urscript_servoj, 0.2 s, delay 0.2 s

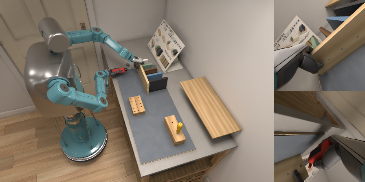R joints 45 -2 -88 85 -25 -52 -40, 464 174 69, 100 8 -6, -9 86 -51, 36, tips 8 20 123, 23 68 125, 4 73 126. L joints 81 29 -91 84 38 -64 72, 619 146 87, 6 2 -100, -100 -6 -6, 8, tips 16 -44 120, 22 -67 128, 8 -68 128. Torso joints 325. Base. Camera 302 -980 1219, 16 61 -78, 97 -26 0
servoj([0.7885, -0.0425, -1.5320, 1.4892, -0.4373, -0.9047, -0.6957]) # right
rq_move(160) # right
set_thumb([0.008, 0.020, 0.123]) # right
set_index([0.023, 0.068, 0.125]) # right
set_middle([0.004, 0.073, 0.126]) # right
servoj([1.4114, 0.5042, -1.5896, 1.4584, 0.6663, -1.1119, 1.2583]) # left
rq_move(233) # left
set_thumb([0.016, -0.044, 0.120]) # left
set_index([0.022, -0.067, 0.128]) # left
set_middle([0.008, -0.068, 0.128]) # left
set_torso([0.325])
set_base([0.000, 0.000, 0.0000])

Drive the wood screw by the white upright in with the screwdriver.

servoj([0.8079, -0.0388, -1.5150, 1.4635, -0.4167, -0.8720, -0.6920]) # right
rq_move(200) # right
set_thumb([0.017, 0.053, 0.114]) # right
set_index([0.021, 0.049, 0.119]) # right
set_middle([0.004, 0.059, 0.122]) # right
servoj([1.3905, 0.4970, -1.6031, 1.4483, 0.6919, -1.1168, 1.2509]) # left
rq_move(255) # left
set_thumb([0.022, -0.079, 0.097]) # left
set_index([0.019, -0.023, 0.105]) # left
set_middle([0.005, -0.041, 0.115]) # left
set_base([0.000, 0.000, 0.0001])
